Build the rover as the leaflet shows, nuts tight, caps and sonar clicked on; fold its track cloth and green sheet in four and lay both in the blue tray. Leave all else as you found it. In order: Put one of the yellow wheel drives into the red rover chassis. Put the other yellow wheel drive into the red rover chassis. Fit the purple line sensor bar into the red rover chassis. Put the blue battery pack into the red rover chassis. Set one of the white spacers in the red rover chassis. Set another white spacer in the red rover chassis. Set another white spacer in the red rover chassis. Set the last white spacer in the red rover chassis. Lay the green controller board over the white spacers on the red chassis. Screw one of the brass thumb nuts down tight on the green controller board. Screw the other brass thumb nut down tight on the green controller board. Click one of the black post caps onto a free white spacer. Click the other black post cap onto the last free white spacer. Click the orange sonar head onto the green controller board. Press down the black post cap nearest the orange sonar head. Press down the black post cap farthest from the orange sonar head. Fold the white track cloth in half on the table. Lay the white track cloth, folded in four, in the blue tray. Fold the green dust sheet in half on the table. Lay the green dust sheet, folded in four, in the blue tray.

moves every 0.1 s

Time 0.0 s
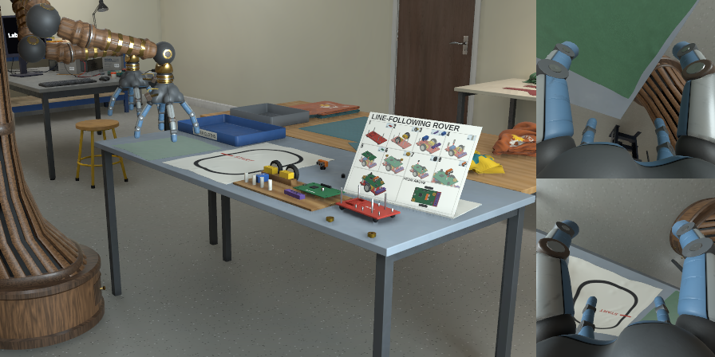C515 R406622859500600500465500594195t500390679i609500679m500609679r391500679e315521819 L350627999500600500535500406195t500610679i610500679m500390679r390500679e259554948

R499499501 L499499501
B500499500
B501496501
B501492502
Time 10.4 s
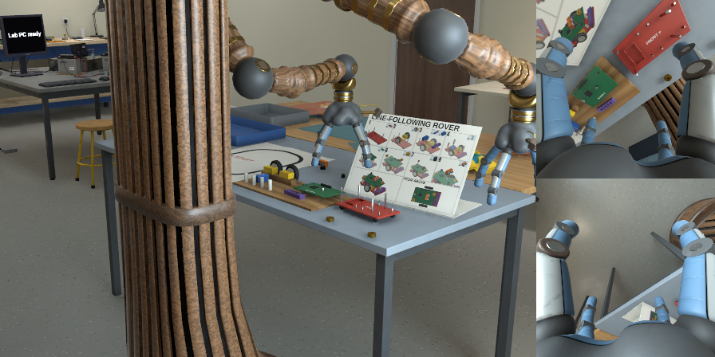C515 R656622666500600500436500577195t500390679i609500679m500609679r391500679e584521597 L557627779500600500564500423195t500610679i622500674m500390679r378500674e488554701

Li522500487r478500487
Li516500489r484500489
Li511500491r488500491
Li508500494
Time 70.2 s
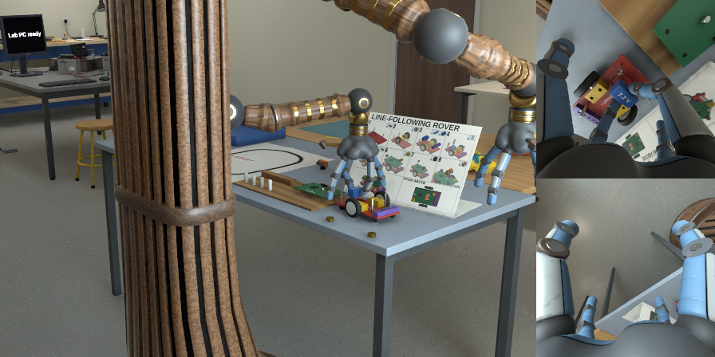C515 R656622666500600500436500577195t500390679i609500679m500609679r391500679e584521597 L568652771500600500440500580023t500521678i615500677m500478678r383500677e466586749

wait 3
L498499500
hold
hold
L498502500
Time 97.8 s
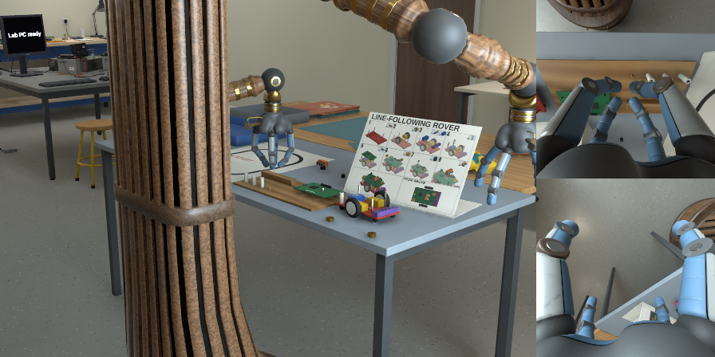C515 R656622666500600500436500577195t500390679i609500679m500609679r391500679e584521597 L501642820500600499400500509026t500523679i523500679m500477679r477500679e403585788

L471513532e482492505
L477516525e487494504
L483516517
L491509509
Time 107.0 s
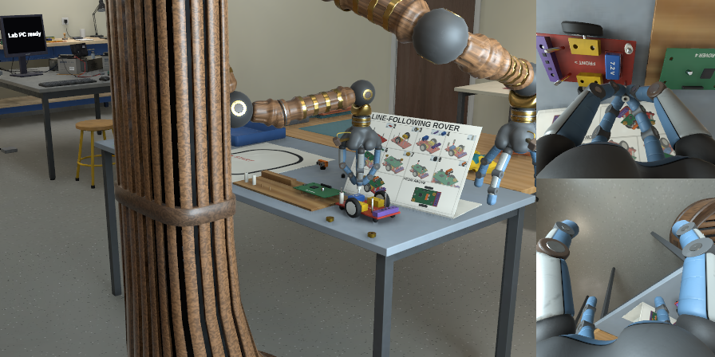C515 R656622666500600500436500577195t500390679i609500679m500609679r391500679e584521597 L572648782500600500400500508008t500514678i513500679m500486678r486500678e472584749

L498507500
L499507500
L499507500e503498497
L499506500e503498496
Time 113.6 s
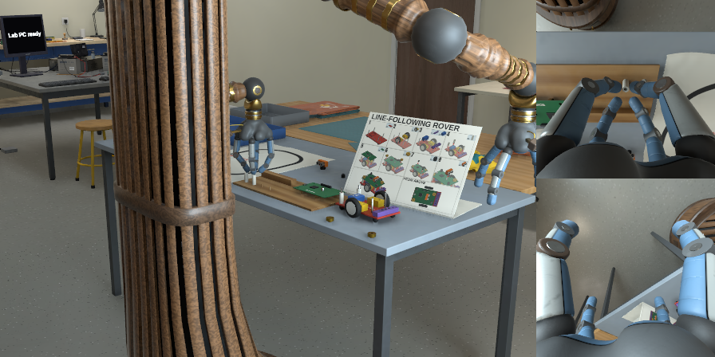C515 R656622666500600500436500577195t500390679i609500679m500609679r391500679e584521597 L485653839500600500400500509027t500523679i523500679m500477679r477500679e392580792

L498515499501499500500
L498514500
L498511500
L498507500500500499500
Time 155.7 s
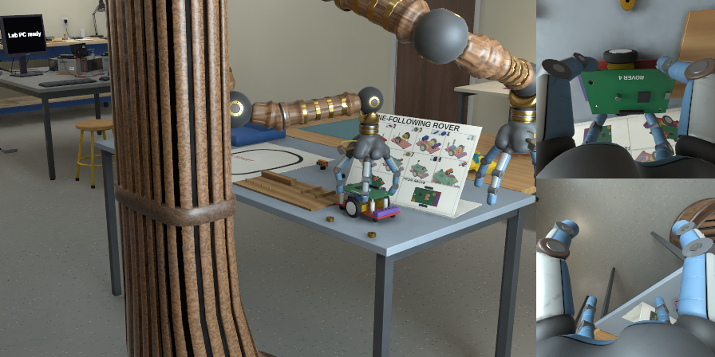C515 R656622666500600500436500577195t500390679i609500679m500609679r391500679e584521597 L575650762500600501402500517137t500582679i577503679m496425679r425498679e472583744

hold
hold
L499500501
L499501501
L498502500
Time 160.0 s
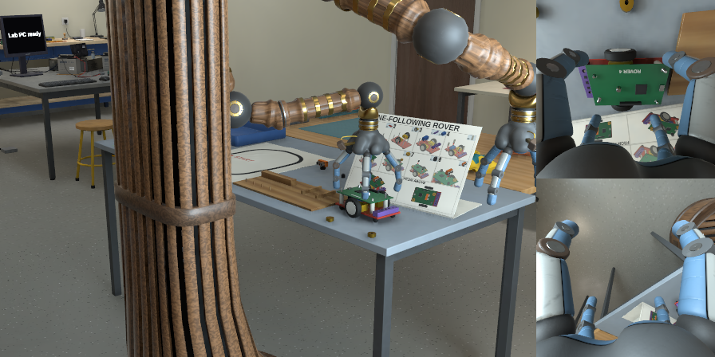C515 R656622666500600500436500577195t500390679i609500679m500609679r391500679e584521597 L575645763500600501402500517166t500593679i593500679m500407679r407500679e472583744

L499487500
L499495500
hold
hold
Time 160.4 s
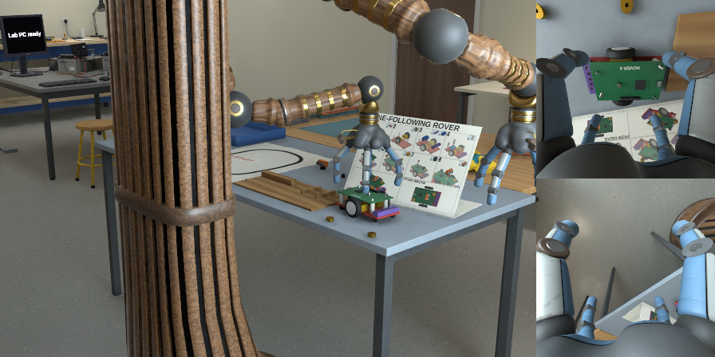C515 R656622666500600500436500577195t500390679i609500679m500609679r391500679e584521597 L575642762500600501402500517166t500593679i593500679m500407679r407500679e472583744

R496500502500499500500t500503500i498500500m500498500r502500500 L496499499500497500500t500497500i498500500m500502500r502500500
R494501505500498500500t500508500i492500500m500492500r508500500 L494498498500492500500t500492500i492500500m500508500r507500500e500499495
R491501508500497500500t500509500i494500500m500494500r506500500 L493496498500488500500t500489500i488500500m500511500r511500500e498499494
R489502510500496500500t500503501i494500502m500494502r506500502 L492495497500485500500t500491500i488500500m500512500r511500500e497500495
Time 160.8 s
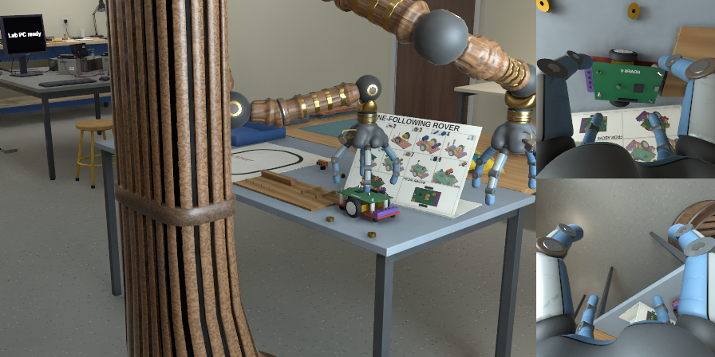C515 R654623669500600500433500575184t500399679i603500679m500603679r397500679e584521598 L573641762500600501400500503148t500584679i584500679m500416679r415500679e471583743

R489503510500496500500t500498500i499500500m500499500r501500500 L491496497500484500500t500494500i488500500m500512500r511500500e496501496
R489503511500496500500t500500499i497500499m500497499r503500499 L490496496500483500500t500496500i488500500m500512500r511500500
R489502511500496500500t500502499 L490496496500483500500t500495500i488500500m500512500r511500500
R489502510500496500500t500504500i497500499m500497499r503500499 L490497496499484500500t500494500i488500500m500512500r511500500
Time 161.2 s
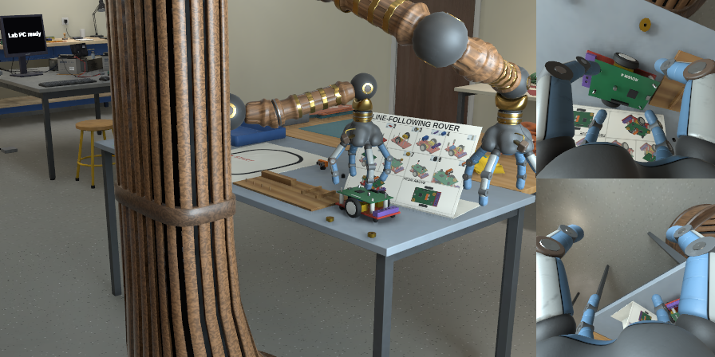C515 R649625673499600500429500570180t500399679i599500679m500599679r401500679e584522599 L569639760500600501403500477127t500577679i569500679m500430679r428500679e467584742

R489503510500496499500t500504501i495500501m500496501r505500501 L491497496499484500500t500492500i488500500m500512500r512500500
R488503510500495499500t500509502i487500503m500487503r513500503 L491498496500483500500t500491500i488500500m500512500r512500500
R488503511500495500500t500499500i499500500m500499500r501500500 L491498495500483500500t500489500i488500500m500512500r512500500
R489503511500496500500t500502500i495500500m500495500r505500500 L492498496500484500500t500488500i488500500m500512500r512500500
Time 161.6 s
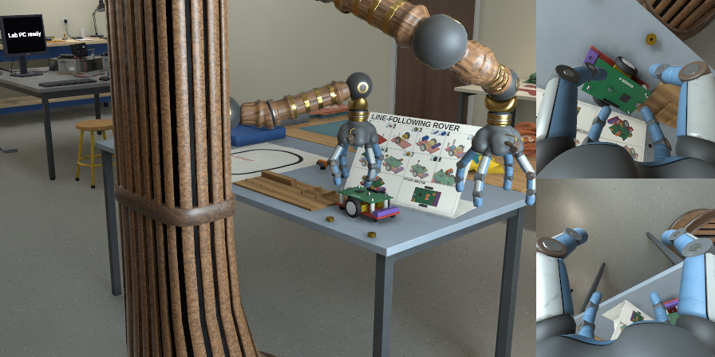C515 R645627678500600500424500565169t500403680i592500680m500592680r408500680e584524599 L566638758500600501412501452101t500565679i555500679m500445679r443500679e464585742

R489503510500496500500t500497498i507500498m500507498r493500498 L492500496500484500500t500488500i488500500m500512500r513500500e497499494
R489503510500496500500t500499499m500505499 L491500495499484500500t500488500i488500500m500512500r513500500e496500495
R488503511500496500500 L491499495499484500500t500487500i487500500m500513500r513500500e495502502
R488503511500496500500 L491500496500483500500t500487500i487500500m500513500r513500500e495503507
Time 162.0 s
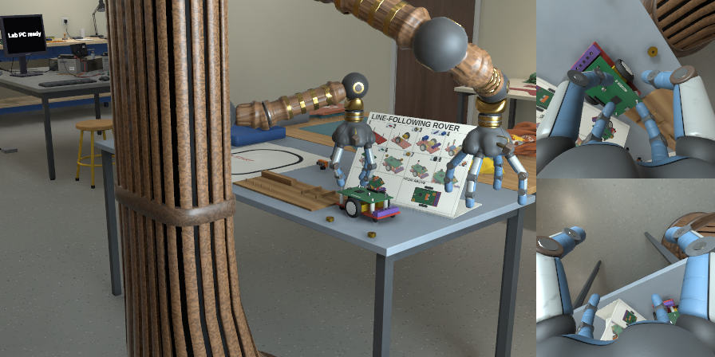C515 R640629683500600500420500560175t500402679i597500679m500597679r403500679e585525601 L563638756500600500427500432069t500549679i540500679m500459679r458500679e461586742

R489503511500496500500 L491500496500483500500t500487500i493500500m500507500r512500500e495503509
R489503511500496500500 L491500495500484500500t500487500i494500500m500506500r507500500e495503510
R489502510500496500500 L492500495500484500500t500498499i496500499m500504499r503500499e496503510
R489502510501496500500 L492501495499483500500t500496498i489500497m500511497r509500497e496502510
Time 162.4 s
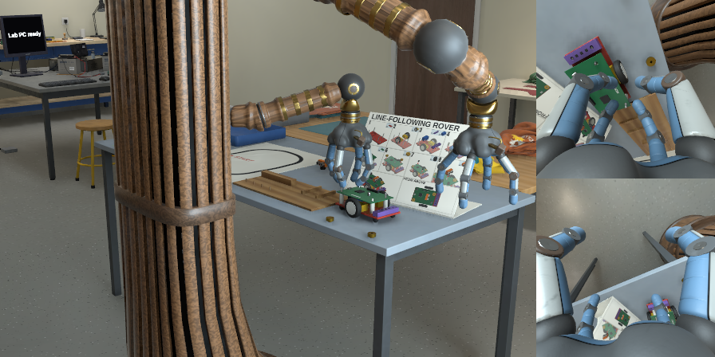C515 R636630687500600500416500555176t500402679i598500679m500597679r402500679e586526603 L559639754500600501447501415051t500538679i532500679m500467679r467500679e457588747

R489503510501496500500 L491501495499483500500t500495500i499500500m500502500r501500500e495502509
R489503510500496500500 L491501495500484500500t500495499i496500498m500504498r505500498e495502508
R489503510500496500500 L492501495500484500500t500492498i491500496m500509496r510500496
R489503511500496500500 L492501496499484500500t500501501i502500501m500498501r498500501
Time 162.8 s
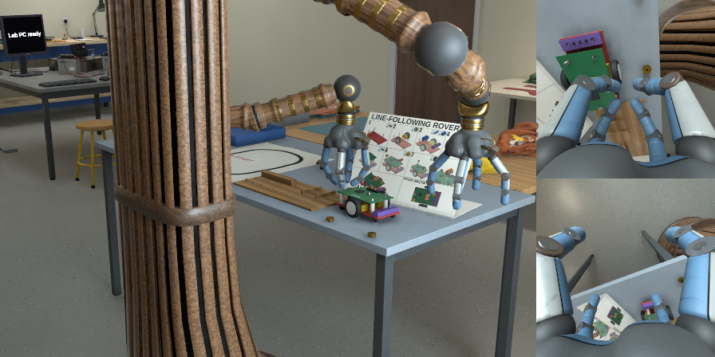C515 R632632692500600500413500549176t500402679i598500679m500597679r402500679e586527604 L556640752500600500471500404034t500530677i524500676m500476676r476500676e454589752

R488503511500495500500 L492501495499483500500t500500501i505500502m500495502
R488503511500495500500 L492501495500483500500e496501507
R489503510500496500500 L492501495500484500500
R489503510500496500500 L492501496500484500500
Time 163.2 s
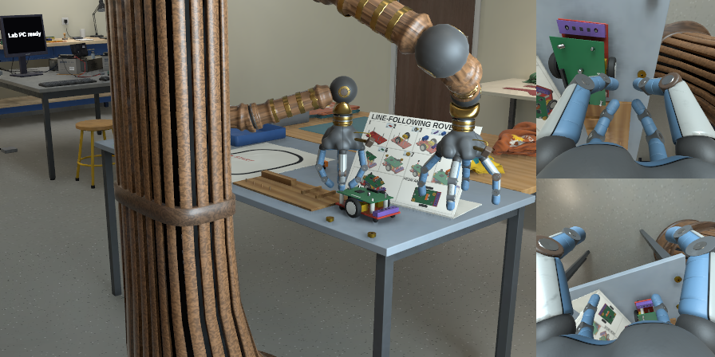C515 R628634697500600500410500543176t500402679i598500679m500597679r402500679e588529607 L553640749500600500497500400043t500531678i531500678m500469678r469500679e451590755

R489503511500496500500 L492501495500484500500
R489503511500496500500 L492501496500483500500
R489503510500496500500 L493501496500483500500
R489503510500496500500 L493502495499484500500
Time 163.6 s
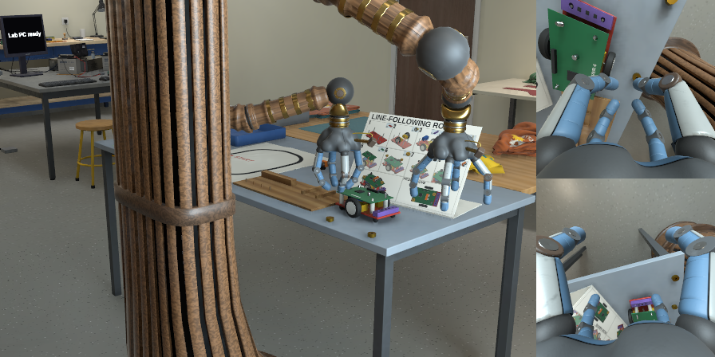C515 R623636701500600500407500537176t500402679i598500679m500597679r402500679e589530609 L551641747500600501523501403043t500531678i531500678m500469678r469500679e449590757

R489503510500496500500 L492502494499484500500
R489502510500496499500 L492502494500483500500
R489502511500496499500 L492503494500483500500
R488503511500496500500 L492503494500484500500
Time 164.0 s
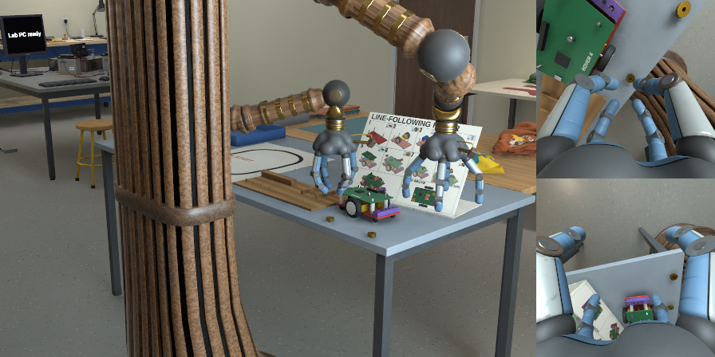C515 R619638706500600500405500531176t500402679i598500679m500597679r402500679e590532612 L547643745500600500547500412043t500531678i531500678m500469678r469500679e446591759

R488503510500496500500 L493503495500484500500
R489503510500496500500 L493504495500484500500
R489503511500496500500 L494505496500483500500
R489503511500496500500 L496505497500483499500
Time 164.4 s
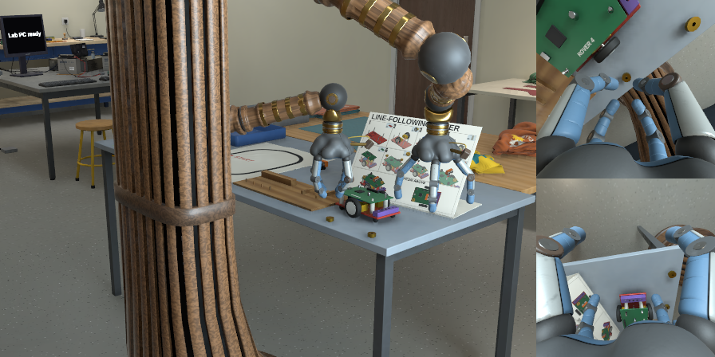C515 R614640711500600500403500525176t500402679i598500679m500597679r402500679e591533616 L545645743500600500569501427043t500531678i531500678m500469678r469500679e444591761

R489503510500495500500 L497506498500484499500
R489503510501495500500 L497509500500484500500
R489503510501496500500 L498514500499483500500
R489503510500496500500 L499517500499484500500
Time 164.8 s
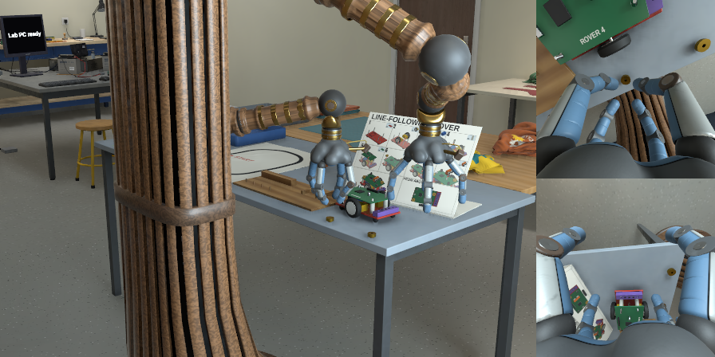C515 R610641715500600500402500518176t500402679i598500679m500597679r402500679e592535619 L545650742500600500585500447043t500531678i531500678m500469678r469500679e443591763

R491502508500497500500 L499515500500487500500
R493501506500498500500 L498511500500491500500
R496500503 L498505500500496499500
L499501500500499499500
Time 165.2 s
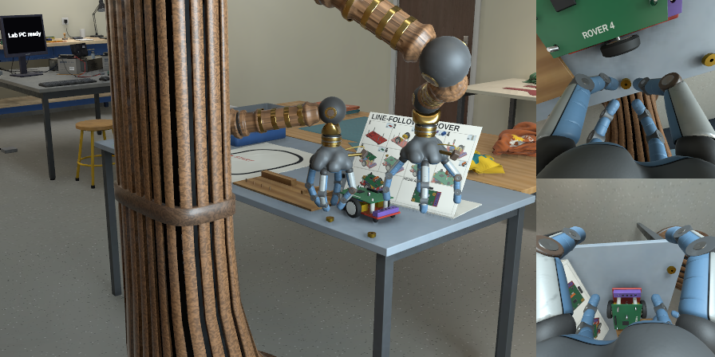C515 R608642718500600500401500516176t500402679i598500679m500597679r402500679e593536621 L545654742500600500590500457043t500531678i531500678m500469678r469500679e443591763

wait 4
R498499500
R498498500
R498498500
hold
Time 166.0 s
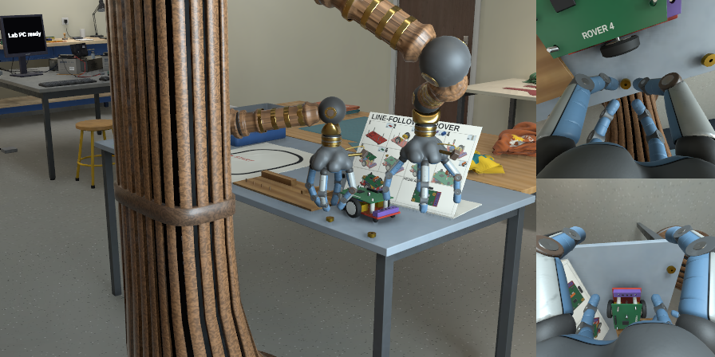C515 R608642718500600500401500516176t500402679i598500679m500597679r402500679e593536621 L545654742500600500590500457043t500531678i531500678m500469678r469500679e443591763

hold
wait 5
L498504500t500496501i496500501m500504501r505500500
L498509500
L499510500t500496500i496500500m500504500
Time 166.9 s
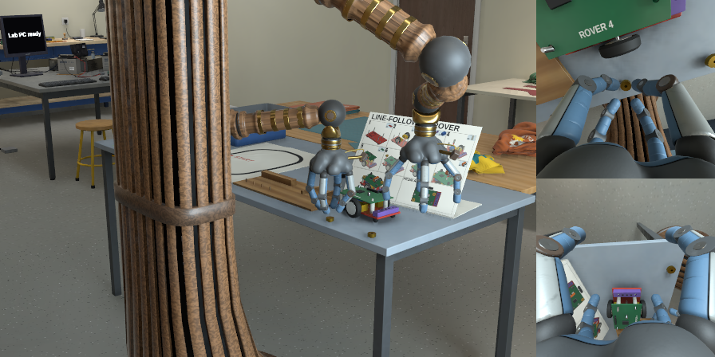C515 R608642718500600500401500516176t500402679i598500679m500597679r402500679e593536621 L545657742500600500590500457036t500528679i528500679m500472679r473500679e443591763

L499510500t500496498i494500497m500506497r506500497
L499510500t500499500i499500500m500502500r501500500
L499509500
L499507500i501500501m500499501r498500501
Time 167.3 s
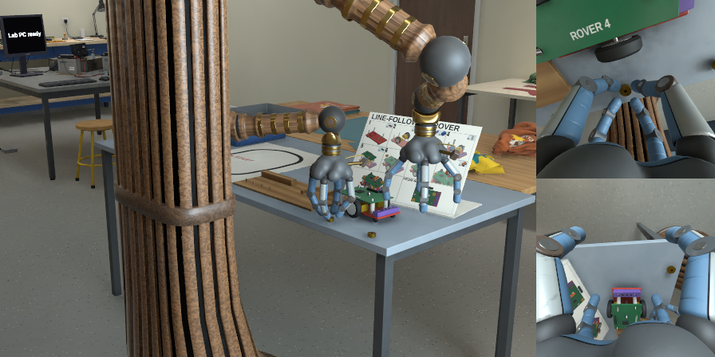C515 R608642718500600500401500516176t500402679i598500679m500597679r402500679e593536621 L545661742500600500590500457032t500526679i526500679m500474679r474500679e443591763

L498505500
L498504500
L499503500
hold
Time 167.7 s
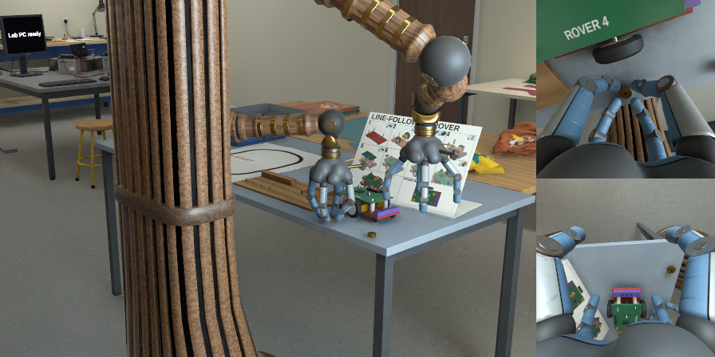C515 R608642718500600500401500516176t500402679i598500679m500597679r402500679e593536621 L545663742500600500590500457033t500527679i526500679m500474679r474500679e443591763

L499500500
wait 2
L499501501
L499502501
hold
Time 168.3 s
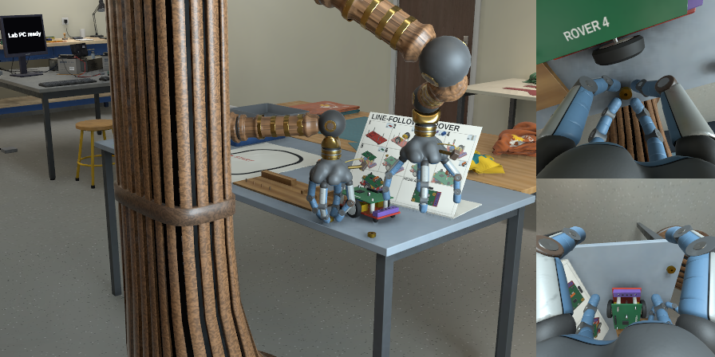C515 R608642718500600500401500516176t500402679i598500679m500597679r402500679e593536621 L545664742500600500590500457033t500527679i526500679m500474679r474500679e443591763

hold
hold
Lt500494500i495500500m500505500r505500500
hold
Lt500494500i495500500m500505500r505500500
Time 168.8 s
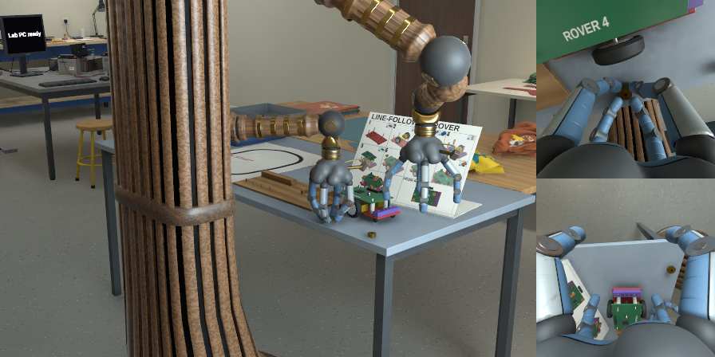C515 R608642718500600500401500516176t500402679i598500679m500597679r402500679e593536621 L545664742500600500590500457024t500521679i523500679m500478679r478500679e443591763

Lt500494500i494500500m500506500r505500500
Lt500494500i494500500m500506500r505500500
Lt500499499i494500499m500501499r501500499
Lt500495497i494500497m500507496r506500497
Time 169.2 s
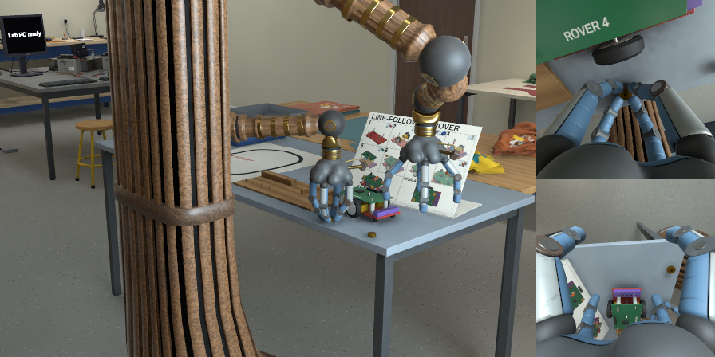C515 R608642718500600500401500516176t500402679i598500679m500597679r402500679e593536621 L545664742500600500590500457020t500520680i519500680m500479680r479500680e443591763

Lt500490494i488500493m500513492r512500493
Lt500486492i483500489m501519489r519500490
Lt500486492i483500489m501520489r519500489
Lt500487493m501519490r518500490
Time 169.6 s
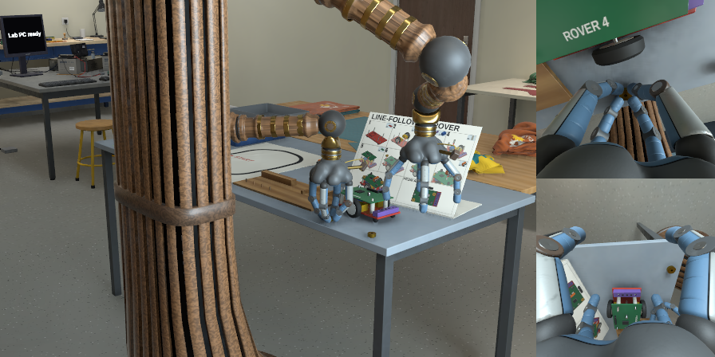C515 R608642718500600500401500516176t500402679i598500679m500597679r402500679e593536621 L545664742500600500590500457017t500518679i518499678m499481679r481500679e443591763

Li484501491
hold
hold
R496500503 L498495500
R494501506 L498491500
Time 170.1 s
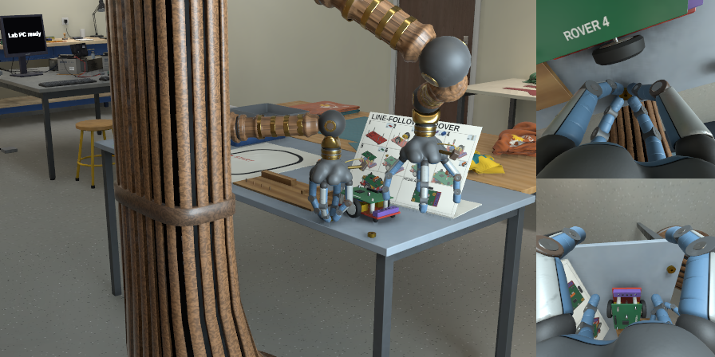C515 R608642718500600500401500516176t500402679i598500679m500597679r402500679e593536621 L545663742500600500590500457017t500518679i518500678m499481679r481500679e442591763

R492503509 L499490500
R490504511 L499491500
R489505512 L499491500
R490506511 L499490501
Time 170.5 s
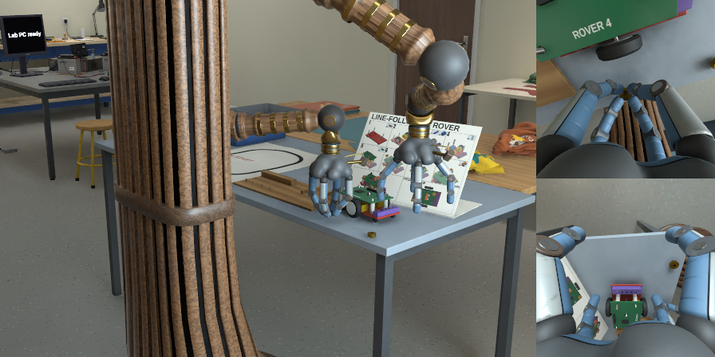C515 R604644723500600500401500516176t500402679i598500679m500597679r402500679e594539625 L545660742500600500590500457017t500518679i518500678m499481679r481500679e442591764

R491507510 L500487502500499500500
R491507510 L500484503500497500500i484502491m502519489r518499490
R491507509 L501478507500495500500
R492507508 L503475511500495500500
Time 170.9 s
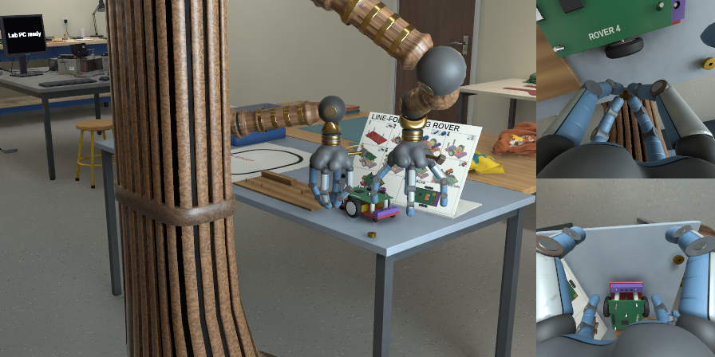C515 R601648727500600500401500516176t500402679i598500679m500597679r402500679e593542629 L545652744500600500592500461017t500518679i518500678m500481679r481500679e443591763

R493508507 L504477514500494501500
R494509506 L505481517500494501500
R494509505 L507484522501494500500
R494509505 L509486526501494500500
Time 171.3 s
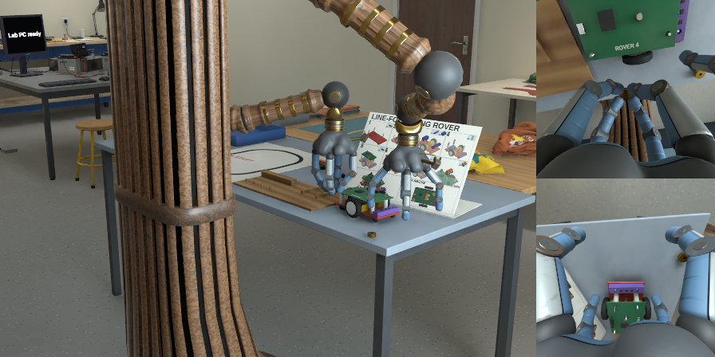C515 R598652730500600500401500516176t500402679i598500679m500597679r402500679e593545633 L549643752500600500595500470017t500518679i518500678m500481679r481500679e446591761

R495511504 L509491527500494500500
R496512503 L509496527500493500500
R496512504 L509498527501493500500
R496513503 L509500526501493500500
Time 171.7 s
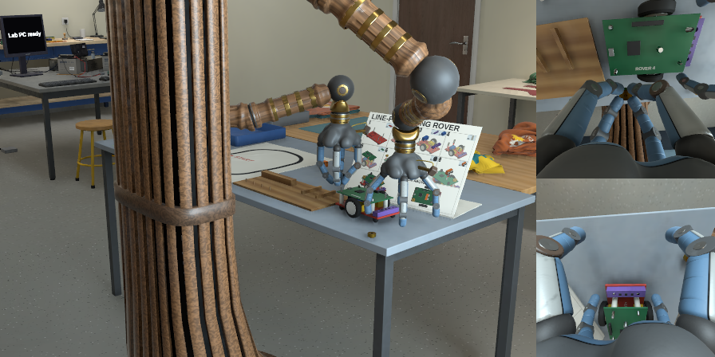C515 R597658732500600500401500516176t500402679i598500679m500597679r402500679e592548635 L553641764499600500598501480017t500518679i518500678m500481679r481500679e451590758

R497511502 L508501521500495499500
R498507501 L505501516501497499500
L502500508501498500500
hold
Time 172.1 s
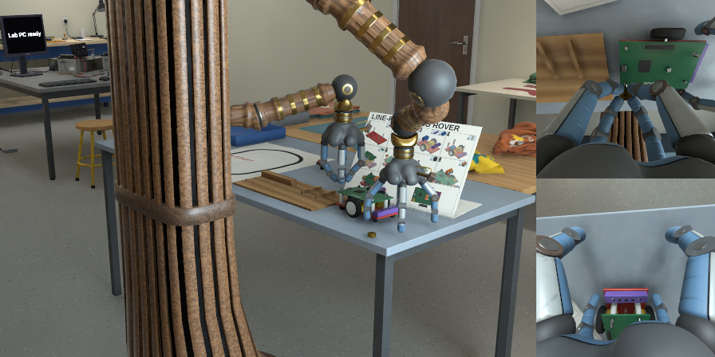C515 R596661732500600500401500516176t500402679i598500679m500597679r402500679e591550637 L556642771499600500599501486017t500518679i518500678m500481679r481500679e455589756

hold
hold
L498499500500500499500
hold
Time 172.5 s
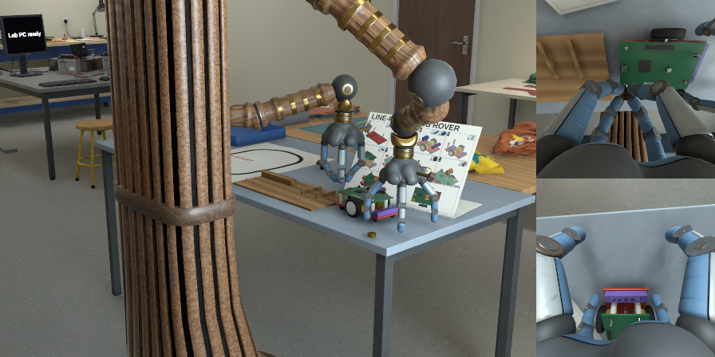C515 R596661732500600500401500516176t500402679i598500679m500597679r402500679e591550637 L556642771500600500599500486017t500518679i518500678m500481679r481500679e454589757

hold
hold
hold
R499501500t500506500i497500500m500498500r503500500 L499502500
Rt500508500i492500500m500493500r508500500 L499506500
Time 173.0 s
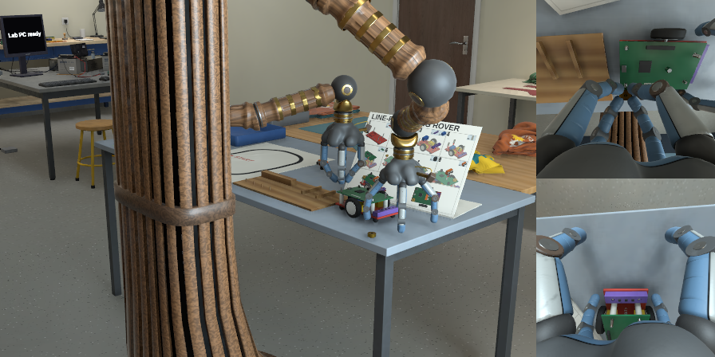C515 R596662732500600500401500516171t500405679i596500679m500596679r404500679e591550637 L556643771500600500599500486017t500518679i518500678m500481679r481500679e454589757

R498501500i489500500m500489500r511500500 L499507500
R498501500t500504500i494500500m500495500r505500500 L499507499
R499502500t500503500i495500500m500495500r505500500 L499506499
R499501500t500500501 L499506500
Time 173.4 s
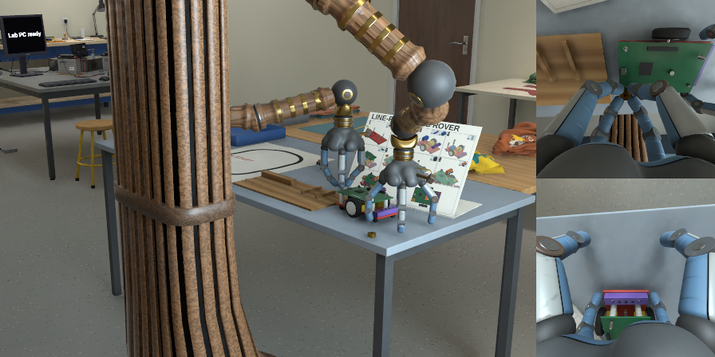C515 R596663732500600500401500516157t500411679i587500679m500588679r413500679e590550637 L557646771500600500599500486017t500518679i518500678m500481679r481500679e454589757

Rt500501500
Rt500503500 L498501500t499487493m500519489r519499489
Ri494500501m500494500r506500501 Lt499487493i485501492
Ri500500501m500499500r500500501 L499501500
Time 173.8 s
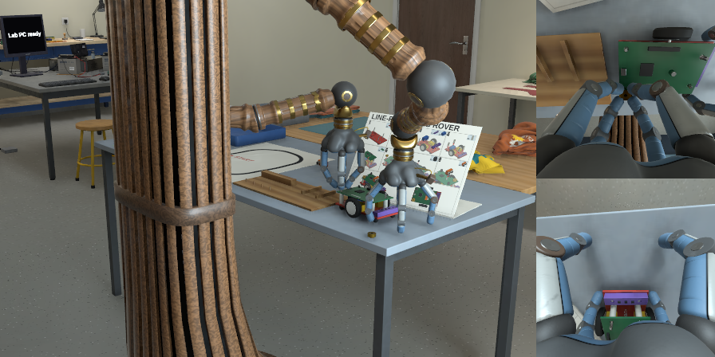C515 R596663732500600500401500516150t500414679i583500679m500584679r416500679e590550637 L556647771500600500599500486017t500518679i518500678m499481679r481500678e454589757

Ri501500500m500501500r499500500
R499500500
hold
hold
L498499500
